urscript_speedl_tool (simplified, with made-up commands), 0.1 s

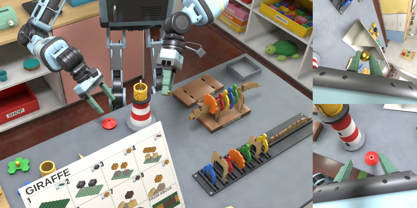R -165 980 1016, 58 76 -29, -44 0 -90, 70. L 48 778 865, -14 70 -70, -28 -71 -65, 24. Base. Camera 1064, 1 69 72, 100 -2 0

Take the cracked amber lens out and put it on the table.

right: speedl(in_tool([0.172, -0.110, -0.077, -0.07, -0.01, 0.07]), a=5)
right: rq_move(92)
left: speedl(in_tool([0.000, 0.000, 0.000, 0.00, 0.00, 0.00]), a=5)
left: rq_move(255)
set_base([0.000, 0.000, 0.00])
